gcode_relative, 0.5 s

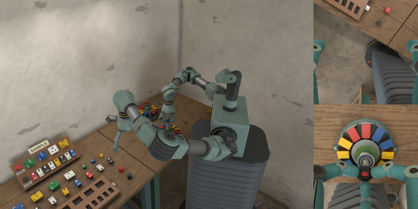R 387 -229 145, 0 0 -100, -86 -52 0, 22, tips 0 -21 132, 16 9 132, -16 9 132. L 489 262 380, 0 0 -100, 50 -86 0, 142, tips 0 82 147, 71 -41 147, -71 -41 147. Base. Camera 144 1078 1159, 20 -81 -55, -97 -23 -2

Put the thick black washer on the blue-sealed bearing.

T1 G91 G1 X-1.2 Y-0.9 Z-10.5 A0.0 B0.0 C0.0 S7.3
T1 M100 (middle) -0.1 -1.2 -0.8
T2 G91 G1 X0.0 Y-0.4 Z0.1
